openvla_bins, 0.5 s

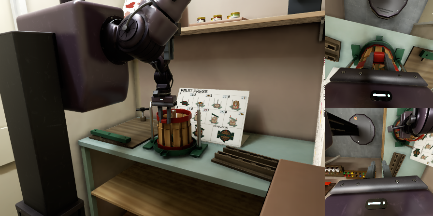R 24 -189 837, 5 97 24, 45 -23 86, 20. L 13 60 1083, 5 97 23, -89 -6 45, 29. Base. Camera 495, -5 -97 -23

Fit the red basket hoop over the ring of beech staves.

128 128 128 128 128 128 46 129 153 134 128 128 128 0 128 128 128
